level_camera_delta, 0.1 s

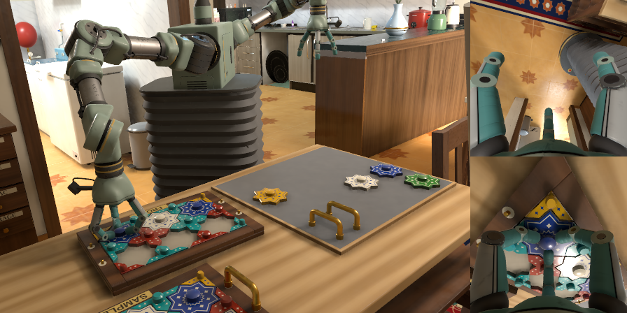R -291 481 841, 0 100 0, 60 1 80, 28, tips 0 -23 132, 19 10 132, -19 11 132. L 318 208 1719, 0 100 0, -16 0 -99, 142, tips 0 82 147, 71 -41 147, -71 -41 147. Base. Camera 507, -2 34 94, 100 6 0

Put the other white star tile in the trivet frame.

R499500500500500500503t500500500i502501500m499501500 L500500500500500500500 B500500500
